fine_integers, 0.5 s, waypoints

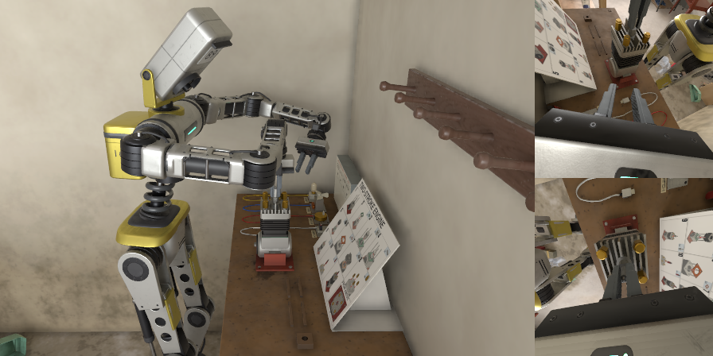R 351 77 240, 0 0 -100, 98 22 0, 10. L 424 269 249, -27 -72 -64, -94 35 0, 28. Base. Camera 522 -1215 830, -14 91 -38, 99 15 1
35111,7694,23995,-19643,-24500,-49,965,42361,26928,24924,13334,-19265,6315,2784,0,0,0

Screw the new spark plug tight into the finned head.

35071,7400,23987,-30059,-9173,22,0,42361,26832,24952,13342,-19270,6305,2784,6,-4,-3
